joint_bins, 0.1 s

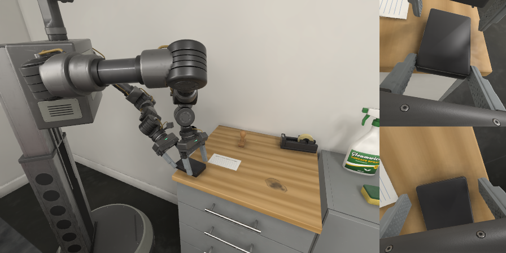R joints 98 27 -126 114 -70 -17 49, 488 -282 33, 17 -23 -96, -80 -59 0, 96. L joints 45 1 -90 98 -6 -55 -121, 436 -210 18, 49 -66 -57, -81 -59 -2, 72. Torso joints 742. Camera 283 -891 516, 25 86 -44, 96 -29 -2

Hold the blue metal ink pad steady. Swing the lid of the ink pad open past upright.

128 128 128 128 128 128 128 130 128 128 128 128 128 128 128 160 128
